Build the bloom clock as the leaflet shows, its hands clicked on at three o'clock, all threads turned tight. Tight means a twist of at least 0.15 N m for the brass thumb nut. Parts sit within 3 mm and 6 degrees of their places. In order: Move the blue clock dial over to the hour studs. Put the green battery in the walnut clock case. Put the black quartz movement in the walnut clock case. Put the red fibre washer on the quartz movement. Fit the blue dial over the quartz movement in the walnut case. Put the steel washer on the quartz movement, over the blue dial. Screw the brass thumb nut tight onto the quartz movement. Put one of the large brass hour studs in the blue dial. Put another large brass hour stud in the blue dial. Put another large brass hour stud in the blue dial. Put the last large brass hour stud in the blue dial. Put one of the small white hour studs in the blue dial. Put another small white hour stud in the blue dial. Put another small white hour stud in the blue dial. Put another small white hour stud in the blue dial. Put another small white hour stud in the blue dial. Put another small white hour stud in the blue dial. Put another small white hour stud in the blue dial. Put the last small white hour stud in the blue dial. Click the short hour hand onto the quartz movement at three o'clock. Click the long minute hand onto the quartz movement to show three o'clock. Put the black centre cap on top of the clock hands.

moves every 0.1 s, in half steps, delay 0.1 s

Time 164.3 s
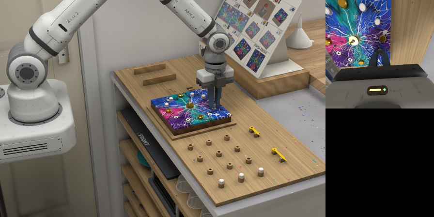C531 R536729630500600500592500539012e467609618

R500508500
R500508500
hold
hold
R500500500500500500513
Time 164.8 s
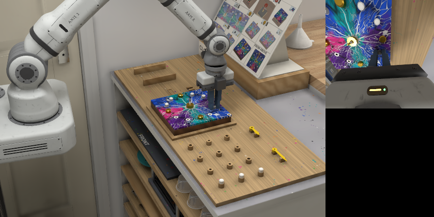C531 R536731630500600500592500539012e468610618

hold
hold
hold
R499490494
R499470484
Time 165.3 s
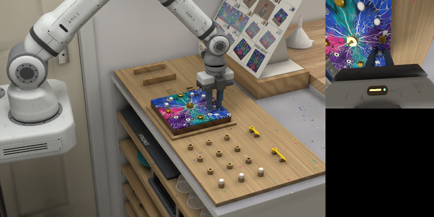C531 R536731630500600500592500539025e468610618

R498462458
R497468422
R497484392
R497494376
R497500370
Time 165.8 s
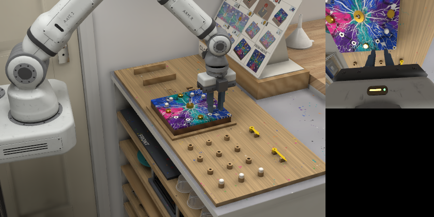C531 R536725612500600500592500539025e465605610

R497500368
R497500368
R497500368
R497500368
R497500370500500500500
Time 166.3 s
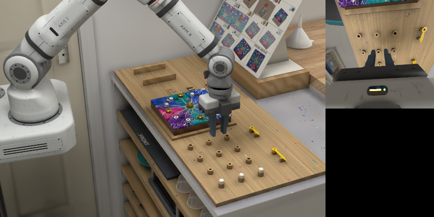C531 R535725578500600500592500539025e465606593

R497498370
R497500370
R498514380
R497536400
R498550432
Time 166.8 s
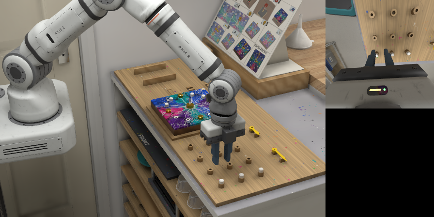C531 R534726545500600501592500539025e465611576

R499552466
R499540490
R500520500
hold
hold
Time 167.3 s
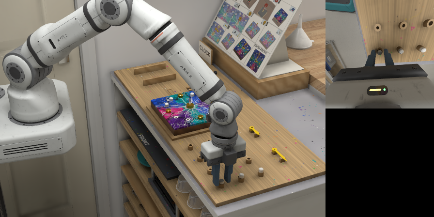C531 R534736538500600500592500539025e469619570

hold
hold
R500498500500500500475
hold
R500500500
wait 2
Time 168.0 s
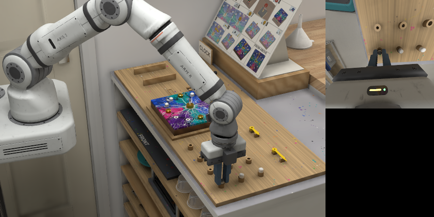C531 R534736538500600500592500539013e469619570

hold
R500488500
R498468502
R493448515
R485438539
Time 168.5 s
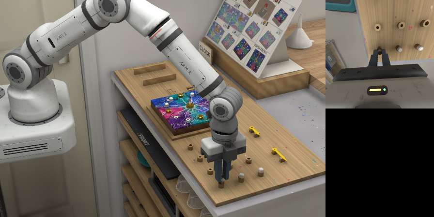C531 R534732538500600500592500539012e468617571

R476448568
R466472593
R459492610
R456500614
R456500614
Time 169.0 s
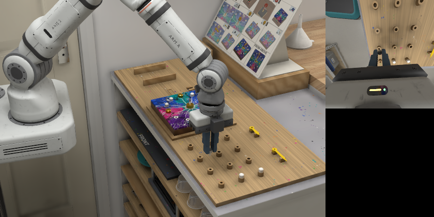C531 R526723560500600500592500539012e460604582

R456500614
R458498614
R458498614
R458500614
R458500614
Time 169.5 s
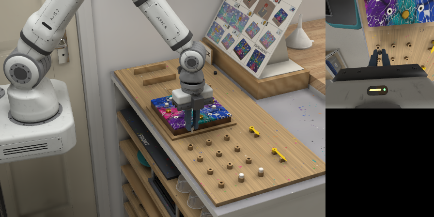C531 R515723590500600500592500539012e453596597

R461502608
R464506595500500500500
R471512577
R481516556
R489514533
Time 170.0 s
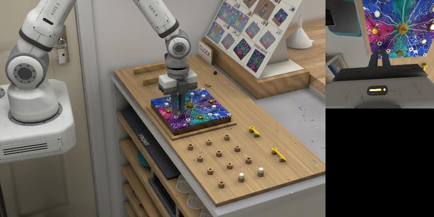C531 R506725614500600499592500539012e449593609

R495508512
R498502502
hold
hold
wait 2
R502504498
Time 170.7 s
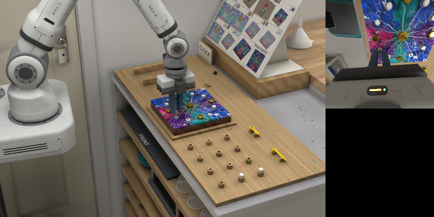C531 R505727617500600500592500539012e450593611

R502508498
R502510500
R500510500
R500510500
R500512500
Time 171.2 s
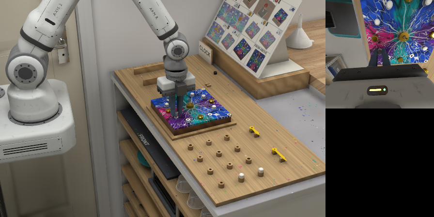C531 R505729617500600500592500539012e451594612

R500512500
R500508500
R500504500
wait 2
R500500500500500500513
hold
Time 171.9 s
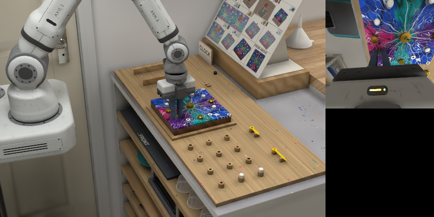C531 R505731617500600500592500539012e453595612

hold
hold
hold
hold
R502488498
R504466496
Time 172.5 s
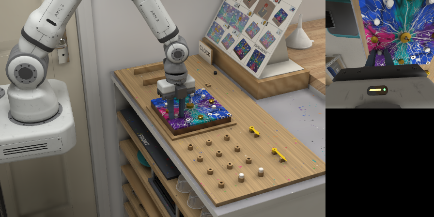C531 R505731617500600500592500539025e453595612

R520456476
R546466448
R569484422
R582494407
R584498402
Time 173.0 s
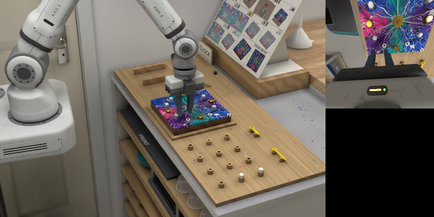C531 R513724607500600500592500539025e452595607

R584500400
R586500400
R588500400
R586500400
R586500400
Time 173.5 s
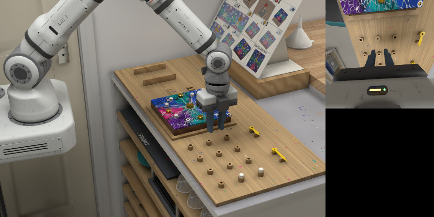C531 R535723582500600500592500539025e464605594

R586502400
R588502400
R579518411
R562542428
R538558455
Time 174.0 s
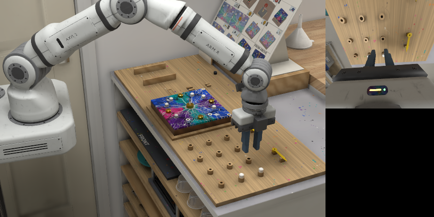C531 R557724556499600500592500539025e477625581

R518556480500500498500
R506540495
R502518500
R500504500
hold
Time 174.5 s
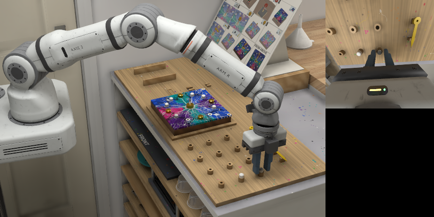C531 R562736550500600500592500539025e483637577

hold
hold
R500500500500500500475
hold
hold
